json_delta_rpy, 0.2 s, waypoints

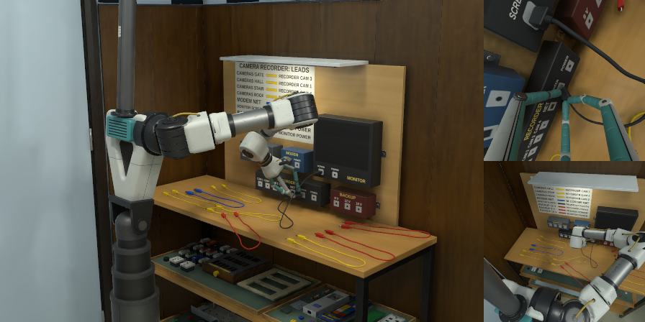R 659 -132 67, 69 -10 -72, -71 11 -70, 18, tips 0 -14 200, -1 15 196, -13 11 200. Base. Camera -1025 -1635 717, 66 71 -23, 73 -68 -1

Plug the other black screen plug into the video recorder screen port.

{"arm": {"position": {"x": -5.8, "y": 5.5, "z": -4.0}, "rotation": {"roll": -0.3, "pitch": -1.2, "yaw": -20.5}, "grip": 0.00, "thumb": {"thumb_x": 0.0, "thumb_y": 0.3, "thumb_z": -0.2}, "index": {"index_x": -0.7, "index_y": -8.6, "index_z": -0.8}, "middle": {"middle_x": 8.3, "middle_y": -5.7, "middle_z": -2.2}}, "base": {"forward": 0.1, "left": 0.9, "turn_left": 0.0}}
